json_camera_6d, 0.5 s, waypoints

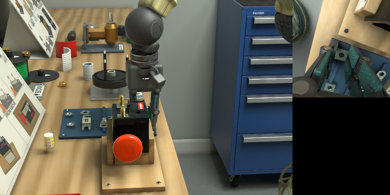R -5 56 1168, 0 93 38, -99 6 -15, 24. Camera 525, 0 -93 -38
{"arm": {"position": [-0.005, 0.056, 1.168], "rotation": [0.157, 0.371, -0.915, -0.988, 0.058, -0.147], "gripper": 0.024}}

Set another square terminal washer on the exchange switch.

{"arm": {"position": [-0.005, 0.039, 1.160], "rotation": [0.157, 0.371, -0.915, -0.988, 0.057, -0.146], "gripper": 0.000}}
